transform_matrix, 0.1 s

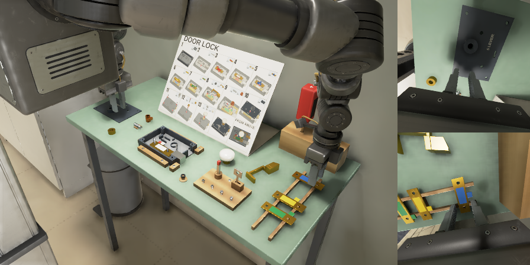R 539 -428 38, 0 0 -100, 100 1 0, 34. L 398 274 46, 0 0 -100, 100 0 0, 24. Base. Camera -173 -649 659, 60 56 -57, 68 -74 0
right matrix: -0.008 1.000 0.002 0.539 1.000 0.008 0.002 -0.428 0.001 0.002 -1.000 0.038; gripper: 0.034
left matrix: -0.003 1.000 -0.002 0.398 1.000 0.003 0.003 0.274 0.003 -0.002 -1.000 0.046; gripper: 0.024
base: 0.000 0.000 0.000

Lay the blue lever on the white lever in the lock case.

right matrix: -0.008 1.000 0.002 0.539 1.000 0.008 0.002 -0.427 0.001 0.002 -1.000 0.035; gripper: 0.035
